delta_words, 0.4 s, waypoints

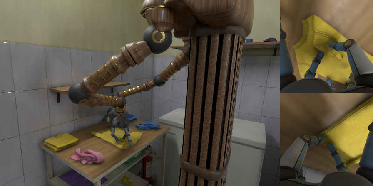R -234 570 1429, -10 99 -5, -61 -11 -78, 20, tips 0 -20 179, 146 0 158, 0 20 179, -146 0 157. L -131 557 1152, 0 100 0, -79 0 -61, 29, tips 0 24 179, 146 0 158, 0 -24 179, -146 0 158. Base. Camera 592, 0 17 98, 100 -3 0

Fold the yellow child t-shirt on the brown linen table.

R right 0 open 1t500500500i500500500m500500500r500500500 L left 4 up 10 near 5 tipaway 0 open 1t500501500i500500500m500500500r500500500 B500500500
